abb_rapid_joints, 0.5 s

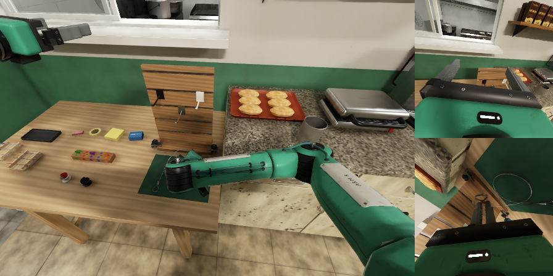R joints 67 11 -93 107 17 -100 43, 568 46 141, 76 -9 -64, -47 62 -64, 8. L joints 72 71 -38 129 54 -52 -137, 583 297 592, 94 -33 -7, -33 -94 -3, 110. Torso joints 682. Camera 137 -1 678, 72 -3 -69, -4 -100 0
T_ROB_R: MoveAbsJ [67.0,10.9,-93.2,107.4,17.0,-100.5,43.2], vmax, fine, tool0;
T_ROB_R: g_MoveTo 8.5;
T_ROB_L: MoveAbsJ [71.8,71.5,-37.5,128.5,53.6,-51.7,-136.7], vmax, fine, tool0;
T_ROB_L: g_MoveTo 110.0;
Set_torso [682.4];

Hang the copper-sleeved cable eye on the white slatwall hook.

T_ROB_R: MoveAbsJ [80.5,10.7,-99.5,108.1,27.0,-98.1,14.3], vmax, fine, tool0;
T_ROB_R: g_MoveTo 0.1;
T_ROB_L: MoveAbsJ [71.9,71.5,-37.5,128.5,53.7,-51.8,-136.8], vmax, fine, tool0;
